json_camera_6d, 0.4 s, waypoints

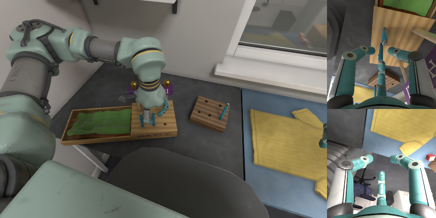R 397 90 320, 0 62 79, 87 38 -30, 44, tips 0 -30 147, 26 15 147, -26 15 147. L -40 22 537, 0 62 79, -71 -56 44, 34, tips 0 25 146, 22 -12 146, -22 -12 146. Base. Head 19 52. Camera 559, 0 -62 -79
{"right": {"position": [0.397, 0.090, 0.320], "rotation": [0.489, -0.686, 0.539, 0.872, 0.385, -0.302], "gripper": 0.044, "thumb": [0.000, -0.030, 0.147], "index": [0.026, 0.015, 0.147], "middle": [-0.026, 0.015, 0.147]}, "left": {"position": [-0.040, 0.022, 0.537], "rotation": [-0.706, 0.556, -0.439, -0.708, -0.555, 0.436], "gripper": 0.034, "thumb": [0.000, 0.025, 0.146], "index": [0.022, -0.012, 0.146], "middle": [-0.022, -0.012, 0.146]}, "base": [0.000, 0.000, 0.000], "head": [0.339, 0.905]}

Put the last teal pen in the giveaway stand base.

{"right": {"position": [0.397, 0.090, 0.320], "rotation": [0.489, -0.685, 0.539, 0.872, 0.385, -0.302], "gripper": 0.044, "thumb": [0.000, -0.030, 0.147], "index": [0.026, 0.015, 0.147], "middle": [-0.026, 0.015, 0.147]}, "left": {"position": [-0.040, 0.014, 0.527], "rotation": [-0.706, 0.556, -0.438, -0.708, -0.555, 0.436], "gripper": 0.037, "thumb": [0.000, 0.026, 0.146], "index": [0.023, -0.013, 0.146], "middle": [-0.023, -0.013, 0.146]}, "base": [0.000, 0.000, 0.000], "head": [0.338, 0.905]}
